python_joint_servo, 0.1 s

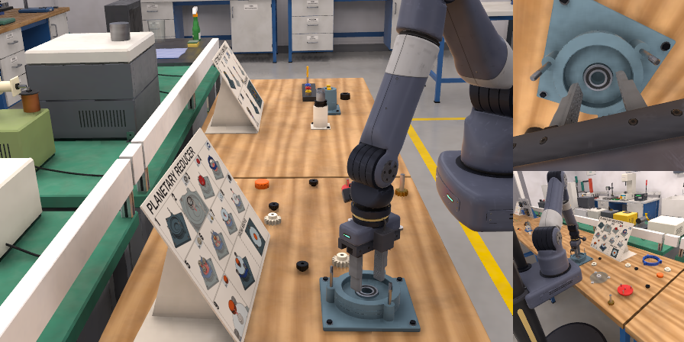R joints -41 53 98 0 28 94, 368 268 58, 0 0 -100, -79 -61 0, 49. Torso joints 595. Base. Camera 526 1256 655, 4 -93 -36, -100 -3 -3
arm.servo_j([-0.716, 0.929, 1.718, -0.006, 0.494, 1.640])
arm.gripper.move(0.049)
torso.move(0.595)
base.move(0.000, 0.000, 0.000)

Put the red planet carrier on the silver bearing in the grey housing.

arm.servo_j([-0.703, 0.809, 1.753, -0.005, 0.578, 1.626])
